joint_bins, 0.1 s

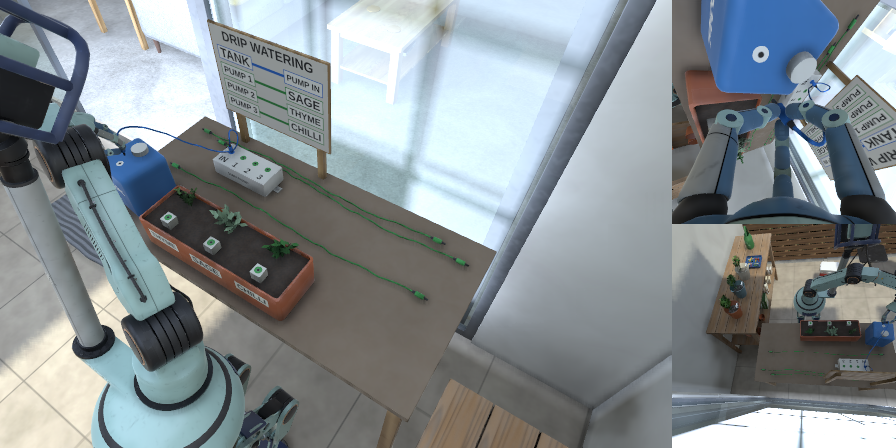R joints -77 40 64 -48 86 97, 284 532 1027, 56 -26 -78, 79 -11 60, 10, tips 0 -14 146, 12 4 144, -12 4 145. Torso joints 192. Base. Camera -181 -505 1855, 53 35 -77, 55 -83 0

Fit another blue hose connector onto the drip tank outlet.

126 132 126 126 126 136 0 128 128 128 128 128 128 128 128 128 128 128 128 128
